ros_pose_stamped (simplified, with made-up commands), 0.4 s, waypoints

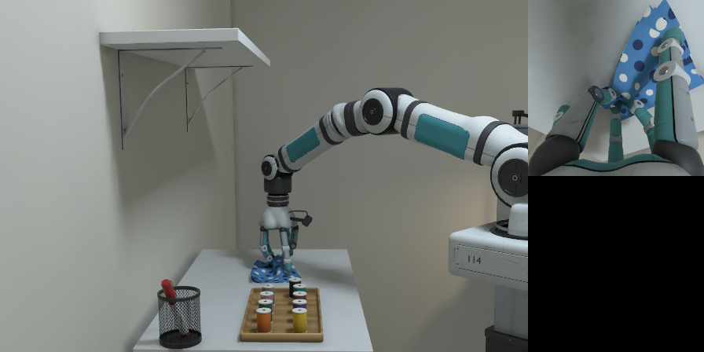R 33 -717 980, 1 0 -100, 71 -71 1, 7, tips 0 -6 146, 95 -31 143, 9 12 145, -8 11 146, -89 -29 145. Camera 1167 538 1410, -65 -75 -12, -75 66 -2
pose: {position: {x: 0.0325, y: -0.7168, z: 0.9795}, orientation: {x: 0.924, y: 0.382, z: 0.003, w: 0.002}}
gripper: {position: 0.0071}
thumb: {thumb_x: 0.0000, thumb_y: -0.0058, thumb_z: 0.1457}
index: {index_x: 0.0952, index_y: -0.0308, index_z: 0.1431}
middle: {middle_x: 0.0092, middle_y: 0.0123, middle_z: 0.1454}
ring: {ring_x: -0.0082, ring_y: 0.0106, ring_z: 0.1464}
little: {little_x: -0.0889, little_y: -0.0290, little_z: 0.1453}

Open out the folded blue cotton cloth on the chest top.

pose: {position: {x: 0.0315, y: -0.7158, z: 0.9645}, orientation: {x: 0.924, y: 0.382, z: 0.003, w: 0.003}}
gripper: {position: 0.0000}
thumb: {thumb_x: 0.0000, thumb_y: -0.0043, thumb_z: 0.1437}
index: {index_x: 0.1009, index_y: -0.0325, index_z: 0.1390}
middle: {middle_x: 0.0082, middle_y: 0.0108, middle_z: 0.1439}
ring: {ring_x: -0.0060, ring_y: 0.0085, ring_z: 0.1436}
little: {little_x: -0.0919, little_y: -0.0300, little_z: 0.1439}
